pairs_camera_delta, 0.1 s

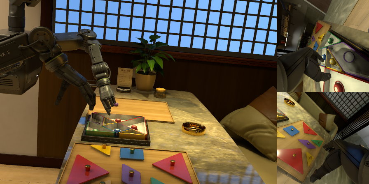R -184 34 970, -10 97 24, 99 9 4, 81, tips 13 -10 103, 18 89 104, 3 90 105, -11 90 102, -24 88 86. L -133 88 1533, 30 92 25, -7 -24 97, 25, tips 13 -13 104, 13 -65 105, 5 -36 62, -8 -33 55, -18 -33 49. Base. Camera 539, 10 -97 -23

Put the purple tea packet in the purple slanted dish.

R: position x=+0 y=+0 z=+0 | L: position x=+4 y=-20 z=+63 rotation rx=+0.2 ry=-4.9 rz=+2.9 grip=-1 thumb thumb_x=+0 thumb_y=+0 thumb_z=+0 index index_x=+0 index_y=+0 index_z=+0 middle middle_x=+0 middle_y=+0 middle_z=+0 ring ring_x=+0 ring_y=+0 ring_z=+0 little little_x=+0 little_y=+1 little_z=+1 | base forward=+0 left=+0 turn_left=+0.0
